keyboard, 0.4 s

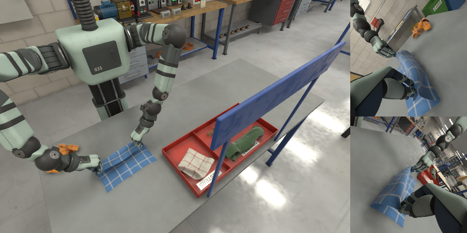R -337 679 357, -1 100 0, 86 1 51, 0, tips 14 30 106, 18 42 105, 4 42 107, -11 38 102. L -180 699 501, -1 100 0, 71 1 70, 0, tips 12 -38 104, 20 -46 107, 4 -33 103, -10 -38 102. Base. Camera 770, -1 72 69, 100 1 0

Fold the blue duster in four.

R> d12 f6 s14 q1 L> d12 f3 s12
